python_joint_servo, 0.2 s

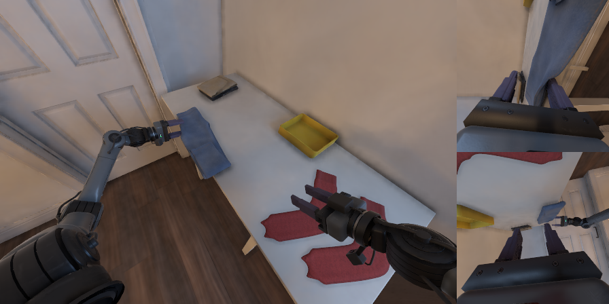R joints 87 49 -78 121 -44 3 92, 476 -4 172, 24 78 -57, -95 30 0, 46. L joints -11 44 43 85 -57 14 125, 503 601 46, 94 -29 -19, -18 5 -98, 62. Torso joints 282. Base. Head 40 52. Camera 217 48 578, 47 40 -79, 64 -77 0
right.servo_j([1.522, 0.857, -1.364, 2.108, -0.770, 0.054, 1.606])
right.gripper.move(0.046)
left.servo_j([-0.187, 0.767, 0.751, 1.479, -0.995, 0.246, 2.182])
left.gripper.move(0.062)
torso.move(0.282)
base.move(0.000, 0.000, 0.000)
head.move(0.699, 0.907)

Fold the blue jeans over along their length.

left.servo_j([-0.135, 0.810, 0.701, 1.398, -0.988, 0.266, 2.165])
head.move(0.697, 0.908)
